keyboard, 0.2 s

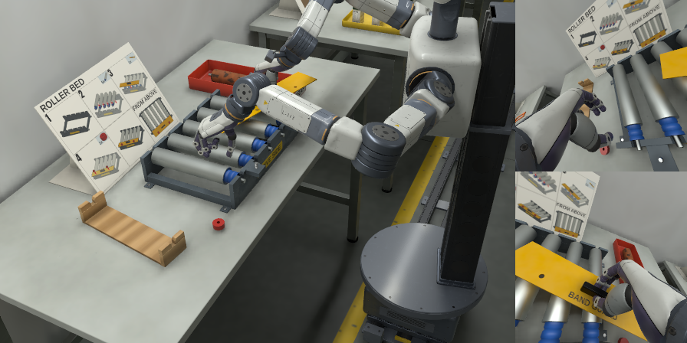R -28 891 1551, -15 98 -11, -69 -3 72, 9, tips 15 34 124, 24 58 125, 7 58 125, -10 43 56, -22 41 51. L -147 864 1227, 0 100 0, 98 0 -19, 42, tips 15 -18 124, 24 -75 126, 6 -75 125, -10 -40 66, -21 -39 60. Base. Camera 1032, -3 60 80, 100 5 0

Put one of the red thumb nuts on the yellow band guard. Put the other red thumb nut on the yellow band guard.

R> x9 B 0 0 6.5
